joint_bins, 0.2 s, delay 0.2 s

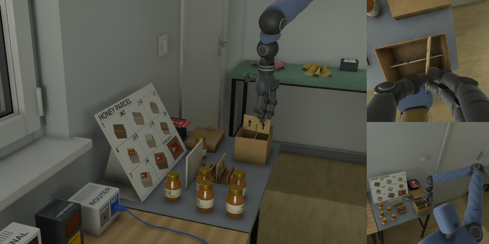R joints 112 35 -127 116 -66 6 -93, 679 -213 154, -1 -7 -100, -18 -98 7, 0, tips 0 -12 176, 15 9 177, -15 9 177. Torso joints 726. Base. Camera 349 1289 661, 38 -86 -33, -91 -41 2

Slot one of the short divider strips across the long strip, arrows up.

127 129 126 128 129 125 108 1 128 128 128 128 128 128 128 128 128 129 128 128 128
